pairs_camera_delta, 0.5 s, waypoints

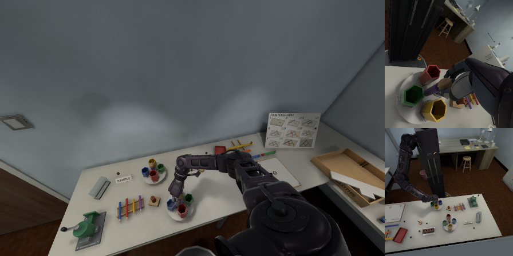R -70 356 670, 0 74 67, -44 60 -67, 23, tips 14 21 104, 20 56 105, 5 56 105, -9 36 47, -18 35 43. Base. Head -31 42. Camera 874, 0 -74 -67

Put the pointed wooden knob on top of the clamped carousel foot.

position x=+0 y=+3 z=+2 grip=-15 thumb thumb_x=+1 thumb_y=+11 thumb_z=-3 index index_x=-2 index_y=-6 index_z=-1 middle middle_x=+0 middle_y=-6 middle_z=-2 ring ring_x=+0 ring_y=+0 ring_z=+0 little little_x=+0 little_y=+0 little_z=+0 | base forward=+0 left=+0 turn_left=+0.0
